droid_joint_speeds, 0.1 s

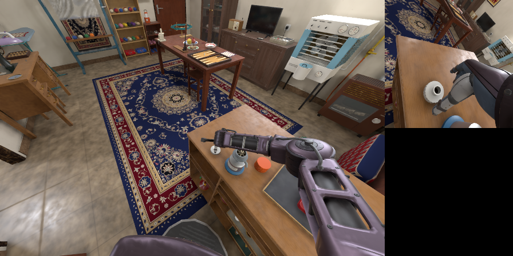R joints 77 11 -114 80 37 -57 93, 557 30 74, 0 0 -100, 100 5 0, 61, tips 12 -11 103, 13 89 104, 5 38 67, -8 34 56, -18 32 50. Torso joints 730. Base. Camera 126 24 669, 63 22 -75, 33 -95 0

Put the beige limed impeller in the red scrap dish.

[0.00, 0.01, 0.00, 0.01, 0.00, -0.01, 0.00, 0.25, 0.005, 0.015, 0.004, 0.003, -0.010, 0.003, -0.001, -0.003, -0.013, 0.000, 0.000, 0.000, 0.000, 0.000, 0.000, 0.000, 0.000, 0.000, 0.00]
